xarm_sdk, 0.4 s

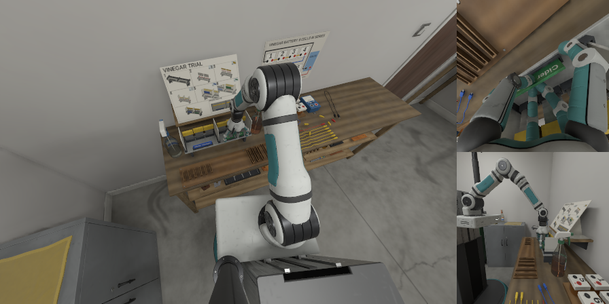R 619 85 114, 5 2 -100, 97 23 5, 4, tips 0 -8 147, 72 -23 147, 6 9 147, -7 9 147, -72 -24 147. Base. Head -5 58. Camera 12 182 892, 52 -5 -85, -9 -100 0
arm.set_servo_cartesian([618.6, 85.0, 113.6, 177.1, -0.2, 103.5])
arm.set_gripper_position(24)
arm.move_thumb(0.0, -8.5, 146.7)
arm.move_index(71.7, -23.4, 146.7)
arm.move_middle(6.4, 8.7, 147.2)
arm.move_ring(-6.9, 9.0, 147.3)
arm.move_little(-71.7, -23.7, 146.8)
base.move(0.0, 0.0, 0.0)
head.move(-5.0, 58.2)

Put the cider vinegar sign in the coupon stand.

arm.set_servo_cartesian([618.6, 85.0, 110.5, 177.0, -0.2, 103.4])
arm.set_gripper_position(0)
arm.move_thumb(0.0, -4.7, 144.9)
arm.move_index(71.4, -23.3, 146.7)
arm.move_middle(2.9, 4.0, 144.4)
arm.move_ring(-4.6, 6.5, 145.4)
arm.move_little(-71.6, -23.4, 146.7)
